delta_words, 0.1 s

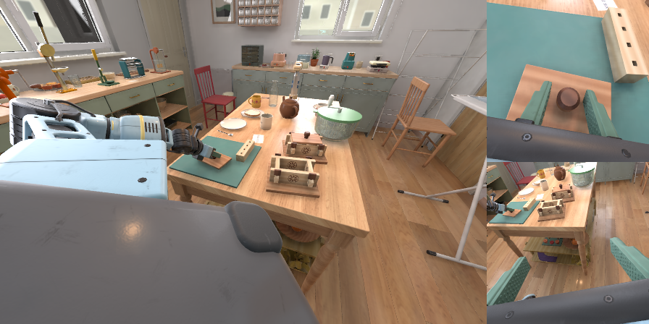R 288 135 -175, 6 40 92, 100 -3 -5, 110. L -136 441 652, 41 67 62, 84 0 -55, 44. Base. Head 69 37. Camera 490, 0 60 80, 100 0 0

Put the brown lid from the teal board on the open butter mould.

R right 0 L near 1 close 40
